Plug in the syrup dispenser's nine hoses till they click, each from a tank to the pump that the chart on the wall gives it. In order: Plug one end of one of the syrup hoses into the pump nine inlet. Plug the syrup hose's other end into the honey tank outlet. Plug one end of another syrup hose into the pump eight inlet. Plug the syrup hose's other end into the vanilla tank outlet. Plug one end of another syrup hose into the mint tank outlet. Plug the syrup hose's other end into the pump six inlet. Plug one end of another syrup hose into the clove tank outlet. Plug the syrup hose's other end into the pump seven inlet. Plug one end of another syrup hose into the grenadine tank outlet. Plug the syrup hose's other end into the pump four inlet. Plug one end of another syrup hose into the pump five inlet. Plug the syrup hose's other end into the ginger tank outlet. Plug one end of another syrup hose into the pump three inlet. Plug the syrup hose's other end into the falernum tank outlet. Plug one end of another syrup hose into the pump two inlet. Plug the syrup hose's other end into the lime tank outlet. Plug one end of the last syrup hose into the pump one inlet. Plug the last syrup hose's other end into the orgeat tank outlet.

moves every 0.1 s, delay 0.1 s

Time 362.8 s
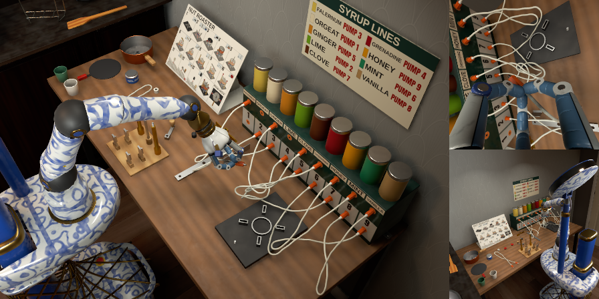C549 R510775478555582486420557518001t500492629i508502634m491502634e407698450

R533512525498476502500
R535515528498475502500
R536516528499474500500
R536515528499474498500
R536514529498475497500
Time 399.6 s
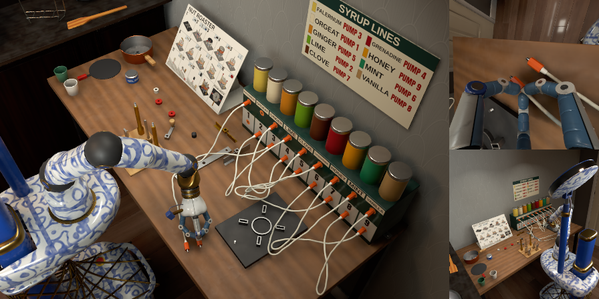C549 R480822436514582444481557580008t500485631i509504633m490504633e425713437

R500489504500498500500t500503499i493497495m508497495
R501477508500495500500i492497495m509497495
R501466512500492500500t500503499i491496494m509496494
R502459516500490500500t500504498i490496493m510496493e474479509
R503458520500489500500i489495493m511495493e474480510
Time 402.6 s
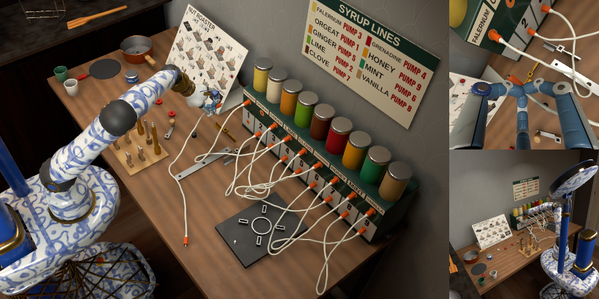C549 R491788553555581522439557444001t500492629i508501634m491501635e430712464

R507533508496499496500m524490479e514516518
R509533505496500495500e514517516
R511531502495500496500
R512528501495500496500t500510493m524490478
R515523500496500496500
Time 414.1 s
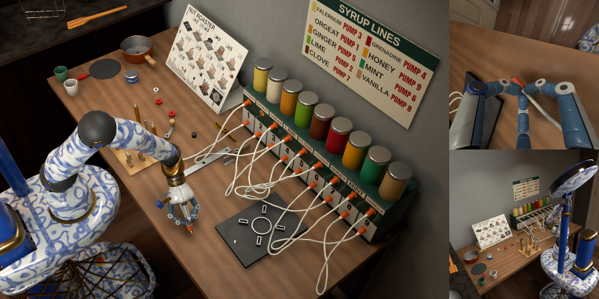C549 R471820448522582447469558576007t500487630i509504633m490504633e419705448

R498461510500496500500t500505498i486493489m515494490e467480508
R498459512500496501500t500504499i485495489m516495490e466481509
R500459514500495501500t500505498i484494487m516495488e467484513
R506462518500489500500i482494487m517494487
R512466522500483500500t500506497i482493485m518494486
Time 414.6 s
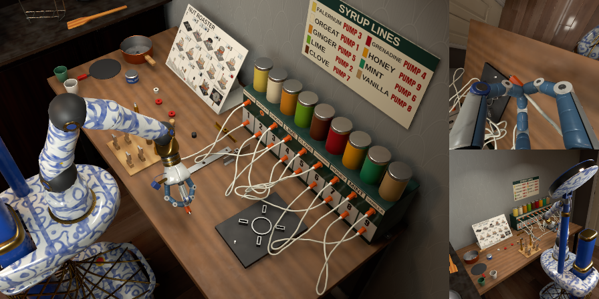C549 R470797456527582449461558572002t500491629i509501633m490502633e398693456

R518471526501479500500i481493485m519493485
R521475528500476500500t500507497i480492484
R522477528500476500500t500507496i479492483m520492484
R523477529500476500500t500508495i478491481m521492482
R523478530500475500500t500509494m522491481
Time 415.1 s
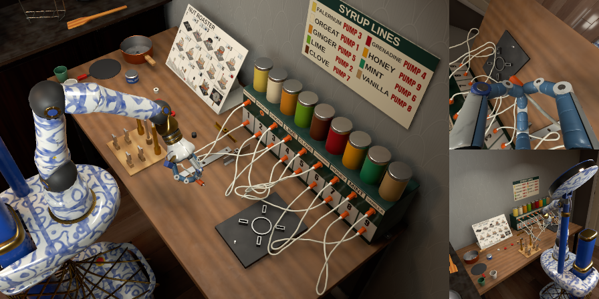C549 R480784470544582463437557553002t500492629i509501634m490502634e390691460

R522481531501474500500i477490479m522491480e499500496
R520486533501473499500
R519491536501472499500t500509494
R517496539500471500500
R516500540500472500500
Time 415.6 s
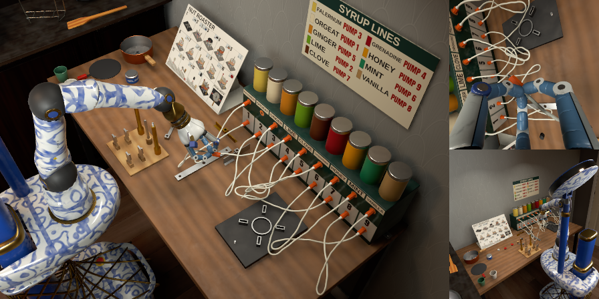C549 R491774489556582488420557516002t500492629i509501634m491501634e392691458

R516501539501474500500
R516501539501476500500
R514502534501478500500
R513504530501479500500
R517508527501484500500
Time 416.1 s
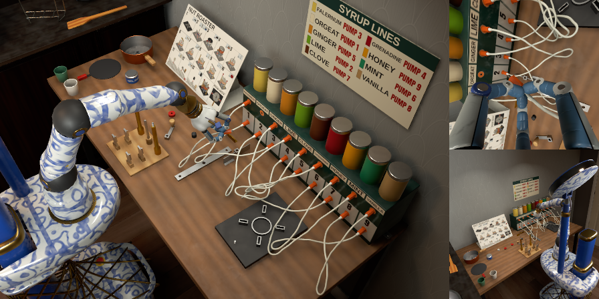C549 R500774511555582515421557477002t500492629i509501634m491501634e408698449

R522514527501489500500
R526519531501489499500
R528521532501488499500
R527520531501488499500
R525519529501490499500
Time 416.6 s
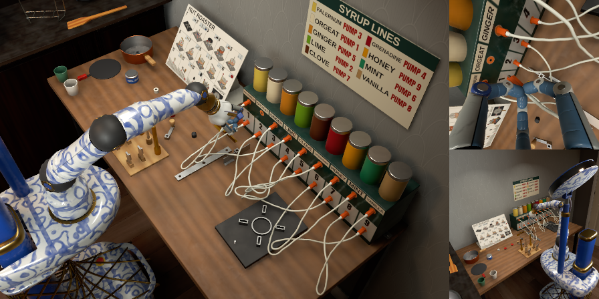C549 R512782527549582530430557458002t500492629i509501634m491501634e429712449

R521516523500494499500
R516511517
R509506509
hold
hold
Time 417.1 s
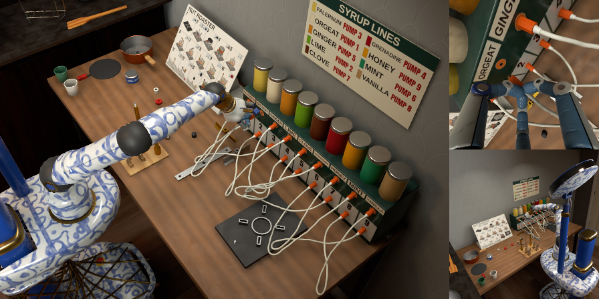C549 R522789539546582534435557451002t500492629i509501634m491501634e440724457

hold
R505499502
R510497503
R512497504
R511498504
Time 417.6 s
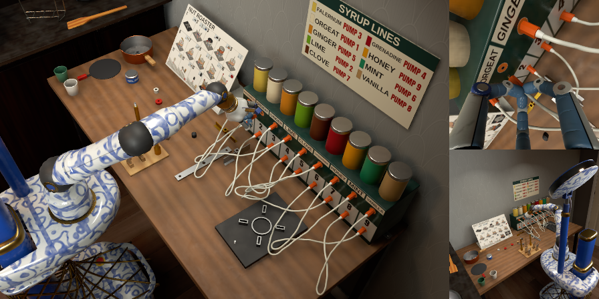C549 R524788539546582535435558451002t500492629i509501634m491501634e441726458

R509499505
R507500505
R506500506
R508501507m523491480
R509501508
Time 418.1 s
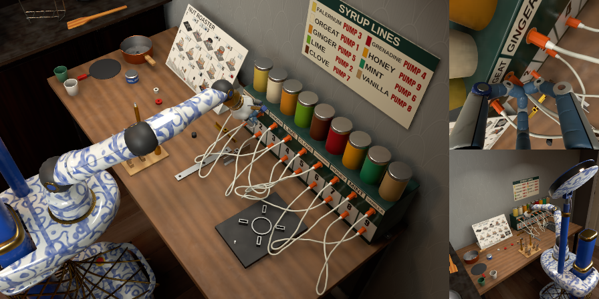C549 R529788541546582534434557451001t500493629i509502634m491502634e444729461

R510501509i476489479
Rm523489480
Rt500508495
R501502502
R497501498
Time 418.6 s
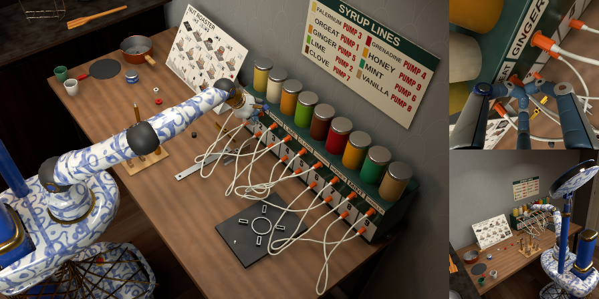C549 R530787542546582534434557451001t500494629i509504634m491504634e445731463

R496501498500500500500t500508494m523488479
Rt500509493
Ri475489478
Rt500510493
Ri476489478
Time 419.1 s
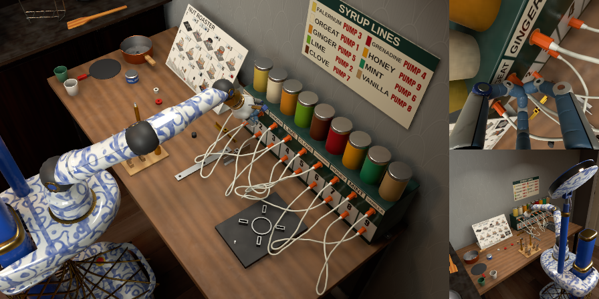C549 R529788542547582534435558451001t500492630i509502635m491502635e444729462

Rt500505496i482493484m517494485
R498500499t500497500i496501493m504501493
Rt500491502i506507497m494507497
Rt500491503i508508498m493508498
Rt500492503i508508500m492508500
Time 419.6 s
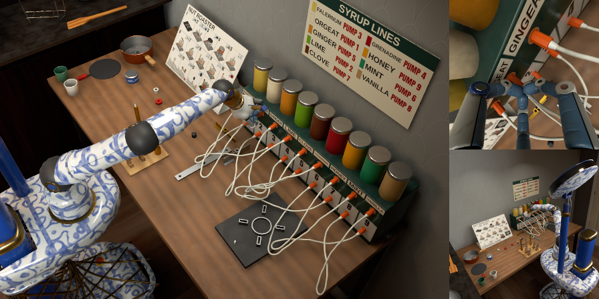C549 R529788542546582534435558451008t500487630i511505632m489505631e444729461

Ri504503501m496503501
Rm499501501
Rt500498501i499500500
Rt500499501m501499500
R499500499t500499501
R498500499
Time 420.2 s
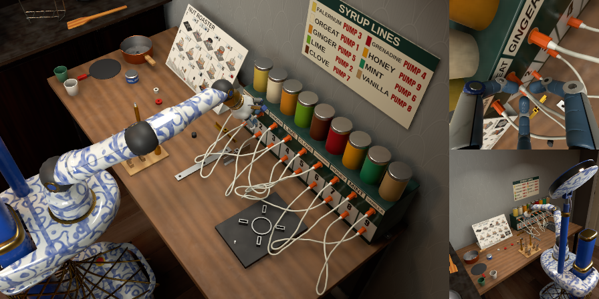C549 R529788542547582534435558451021t500481633i516509632m484509633e444729461

R498498498
R496493497t500501500
R494486496t500498500i503501500m497502500
R492483494t500492499i508504500m492505500
R489483491t500489499i510506500m490506500
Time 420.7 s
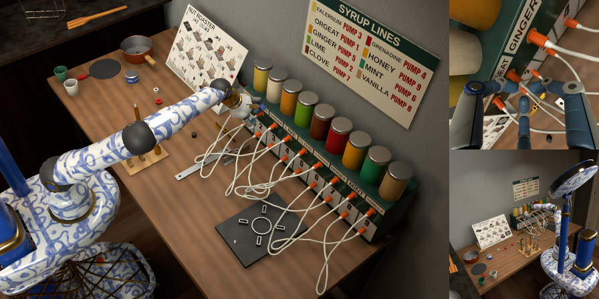C549 R527785540547581534435558451022t500481633i516510632m484509632e442727460

R482482486t500491500
R474480481
R469478477i502501500m498501500
R467477474500500501500e471477472
R467477474
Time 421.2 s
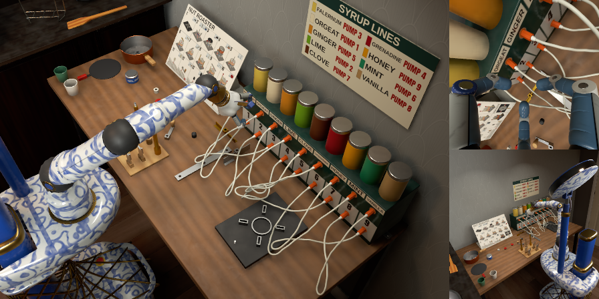C549 R514773530547581534435558451045t500469633i526515632m474515633e428713447

R469479476
R475484482500500501500
R483490487
R491496493
hold
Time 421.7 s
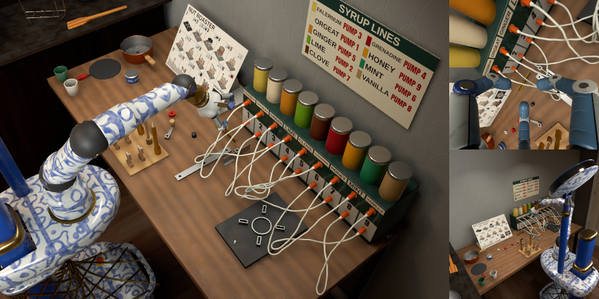C549 R500764520547581534435558452045t500469633i526515632m474515633e416706438

hold
hold
hold
hold
hold
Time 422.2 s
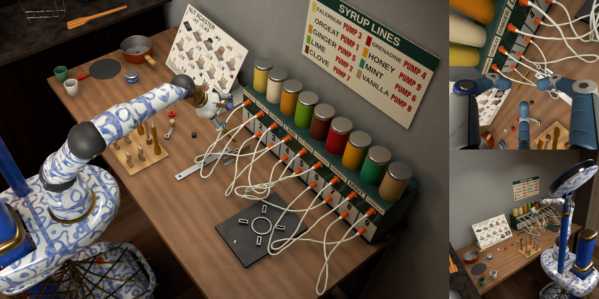C549 R500764520547581534434558452045t500469633i526515632m474515633e416706438

hold
hold
hold
hold
hold
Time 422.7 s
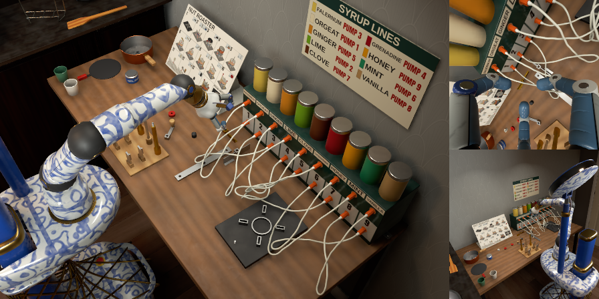C549 R500764520547582534434558452045t500469633i526515632m474515633e416706438

done
